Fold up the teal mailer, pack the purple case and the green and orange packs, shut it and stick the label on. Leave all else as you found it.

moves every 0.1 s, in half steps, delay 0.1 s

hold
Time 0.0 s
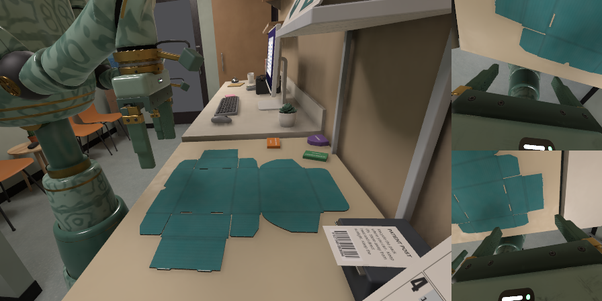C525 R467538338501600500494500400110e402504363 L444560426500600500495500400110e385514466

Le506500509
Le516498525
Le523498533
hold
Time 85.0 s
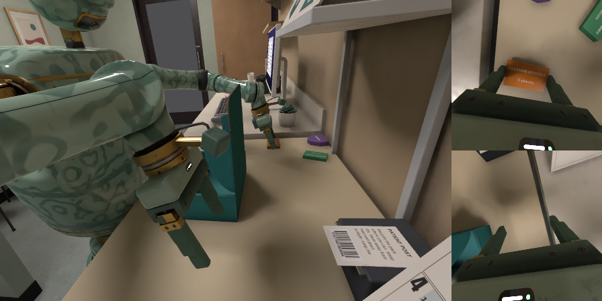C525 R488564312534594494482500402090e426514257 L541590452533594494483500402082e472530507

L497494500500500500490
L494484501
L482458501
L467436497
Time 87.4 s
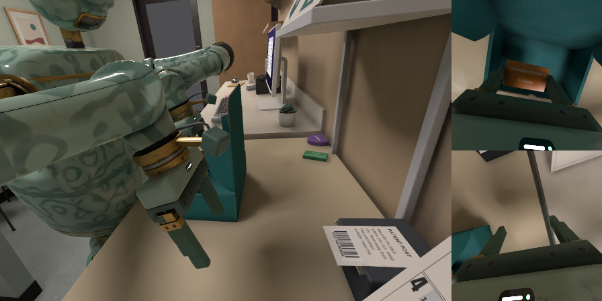C525 R488564311534594494482500402090e426514257 L480569384534594495483501402082e495506449

L489500439
L495500474
hold
hold
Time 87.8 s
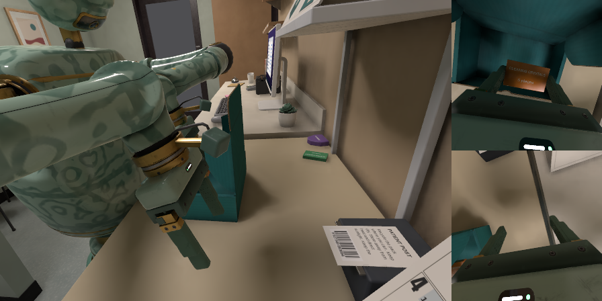C525 R488564311534594494482500402090e426514257 L478569370534594495483501402082e494506436

hold
hold
L514520495
L527542491
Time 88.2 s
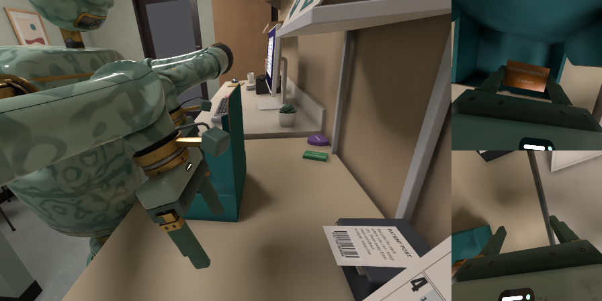C525 R488564311534594494482500402090e426514257 L478569371534594494482500402082e494507436

L536556489
L536558492e504564511
L535560494
L532556494
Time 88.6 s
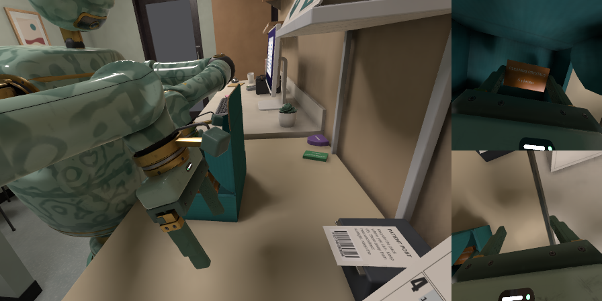C525 R488564311534594494482500402090e426514257 L484579369533594495482501402082e495517437

L522540497
L511522498
L506512499
L506510499499500502512
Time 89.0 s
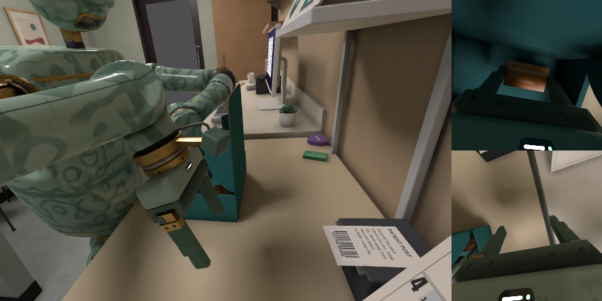C525 R488564311534594494482500402090e426514257 L489588368534594494482500402082e494525438

hold
hold
hold
hold
L494490501
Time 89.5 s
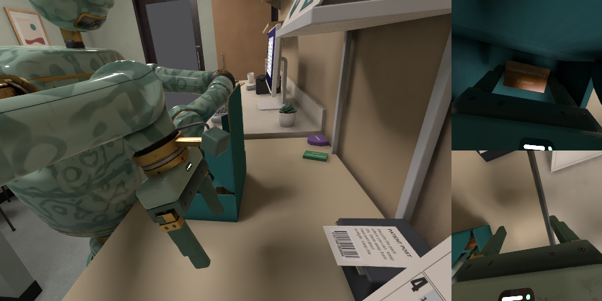C525 R488564311534594494482500402090e426514257 L490590368533594494483500402094e494527439

L486476502
L471446505
L456420509
L451410515e499420494
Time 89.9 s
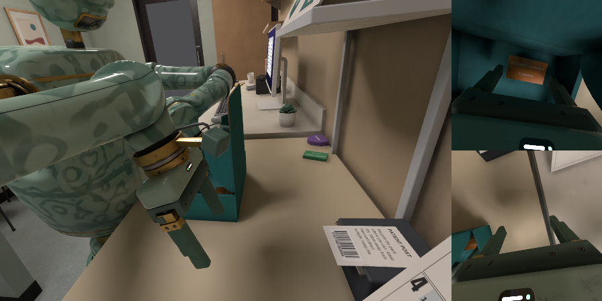C525 R488564311534594494482500402090e426514257 L486582368533594494482499402094e495522438

L455420526e496428505
L476446555e501450538
L495472586e505472576
L507490606e504492601
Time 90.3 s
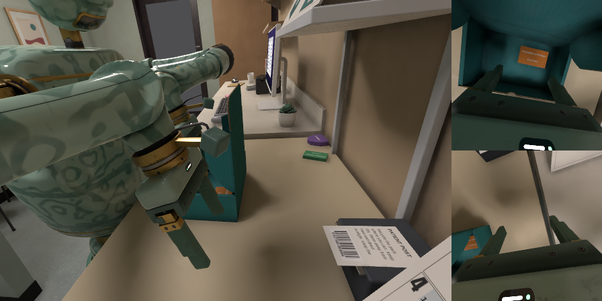C525 R488564311534594494482500402090e426514257 L479569374534594493482499402094e495508441

L511496611e497500613
L511498611e490506626
L512498612502498504500e478514631
L519498610503498512500
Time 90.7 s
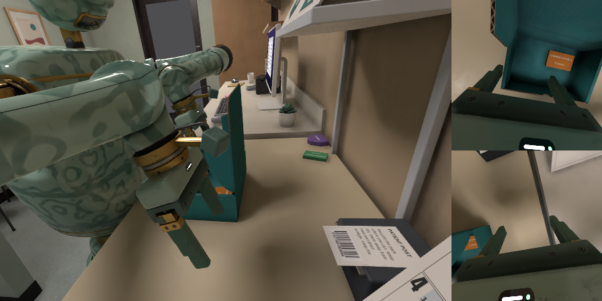C525 R488564311534594494482500402090e426514257 L482567399533594493482499402094e495507464

L529498607504500518500
L544500601504500511500
L556502588503500500497
L571502569500504490500
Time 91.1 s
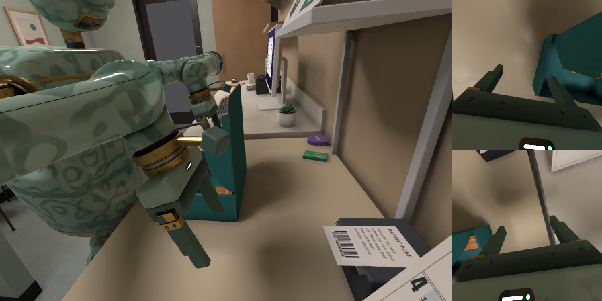C525 R488564312534594494482500402090e426514257 L489567420526596495482499402094e485512492

L582504547497508485493
L595506524498514489500
L605508504500518493495
L609508492500518497500
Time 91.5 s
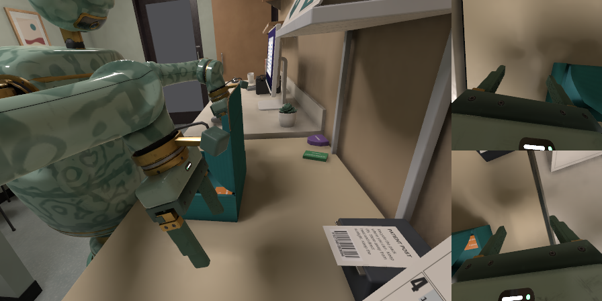C525 R488564312534594494482500402090e426514257 L506568428532594491475499403080e476518504

L611508486500520497495
L611506486500520497500
L611508486500520497494
L610508488498520499500
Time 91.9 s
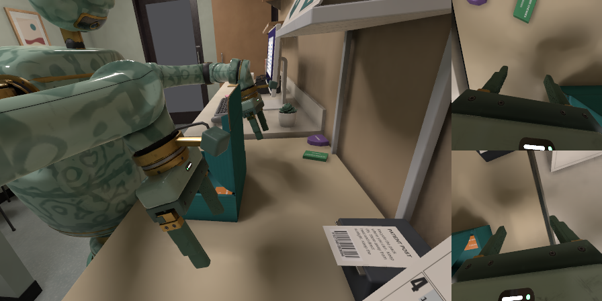C525 R488564312534594494482500402090e426514257 L529570426531594487461500408069e480522499

L608510487498518499500
L602514485500514497500
L595522484500512497500
L586532483
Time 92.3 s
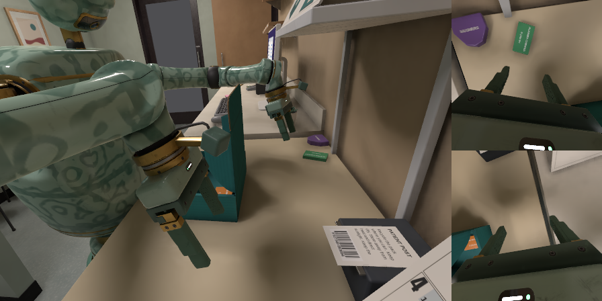C525 R488564312534594494482500402090e426514257 L551573423529594483451499413069e487526488

L575536481500502497497
L545526487
L519510495
hold
